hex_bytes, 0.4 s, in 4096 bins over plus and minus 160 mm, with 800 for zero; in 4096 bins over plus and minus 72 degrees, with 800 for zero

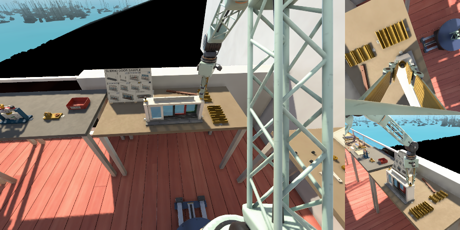R 218 549 799, 0 100 0, -44 1 -90, 28. Base. Camera 783, 0 69 72, 100 0 0

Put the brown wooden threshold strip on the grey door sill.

7FC7F97838037FE800D6A800800800
